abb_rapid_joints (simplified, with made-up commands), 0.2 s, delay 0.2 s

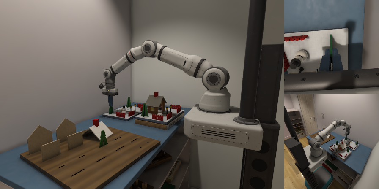R joints 5 61 59 0 59 -93, 763 -66 89, 0 0 -100, 100 -4 0, 4. Torso joints 601. Base. Camera -17 958 387, 45 -88 -17, -89 -45 0
MoveAbsJ [5.4,61.4,59.4,0.2,59.3,-93.5], v10, fine, tool0;
g_MoveTo 3.5;
Set_torso [601.5];
Set_base [0.0,0.0,0.0];

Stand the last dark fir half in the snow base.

MoveAbsJ [5.4,62.4,59.2,0.2,58.5,-93.5], v20, fine, tool0;
g_MoveTo 0.0;
